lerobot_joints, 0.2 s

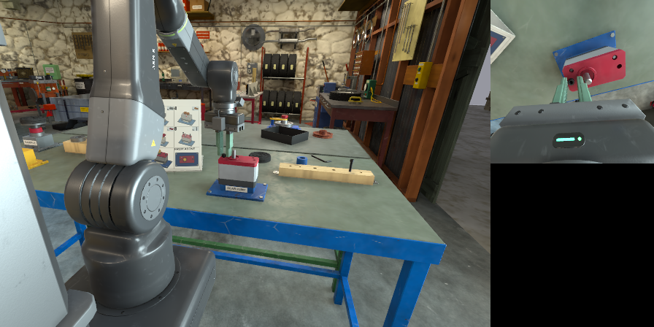R joints 2 21 102 0 57 -168, 437 -78 128, 0 0 -100, -24 -97 0, 18. Torso joints 449. Base. Camera -264 -262 367, 92 15 -36, 17 -98 2
{"j1.pos": 2.1, "j2.pos": 20.5, "j3.pos": 102.4, "j4.pos": 0.2, "j5.pos": 57.0, "j6.pos": -168.2, "grip.pos": 17, "t1.pos": 449.1, "forward.pos": 0.0, "left.pos": 0.0, "turn_left.pos": 0.0}

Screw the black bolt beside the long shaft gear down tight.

{"j1.pos": 2.1, "j2.pos": 20.5, "j3.pos": 102.4, "j4.pos": 0.2, "j5.pos": 57.0, "j6.pos": -168.1, "grip.pos": 0, "t1.pos": 449.1, "forward.pos": 0.1, "left.pos": 0.0, "turn_left.pos": 0.0}
